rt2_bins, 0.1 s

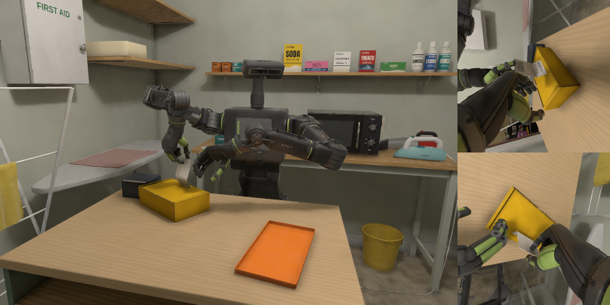R 441 -194 176, -61 20 -77, 58 -54 -60, 3, tips 15 34 124, 16 60 125, 6 44 74, -10 40 66, -21 39 60. L 505 -86 137, 56 -38 -73, 50 86 -7, 47, tips 15 -16 124, 21 -78 126, 4 -78 125, -13 -78 122, -28 -80 109. Base. Camera 1465 253 445, -94 -25 -21, -26 96 1

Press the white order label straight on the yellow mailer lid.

0 132 126 127 128 128 128 246 128 128 128 128 128 128 128 128 128 128 128 128 128 128 128 128 128 128 128 128 128 129 128 128 128 128 128 128 128 128 128 128 128 128 128 128 128 128 128 128
